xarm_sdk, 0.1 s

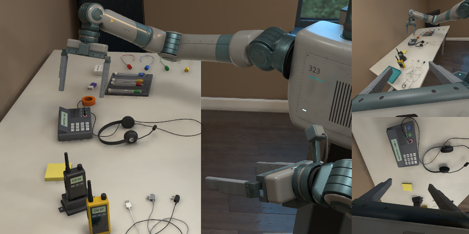R 439 -726 195, 36 15 -92, -57 82 -10, 128. L 615 42 340, -13 -88 -45, -97 21 -14, 128. Camera 1257 456 906, -64 -59 -50, -68 73 2
right.set_servo_cartesian([438.6, -726.2, 195.1, -174.1, 22.4, -142.8])
right.set_gripper_position(850)
left.set_servo_cartesian([615.1, 41.9, 340.3, -163.1, -62.0, -117.1])
left.set_gripper_position(850)

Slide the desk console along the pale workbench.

right.set_servo_cartesian([432.8, -755.0, 165.2, -174.9, 12.1, -137.0])
left.set_servo_cartesian([615.1, 41.9, 340.4, -163.0, -62.0, -117.2])
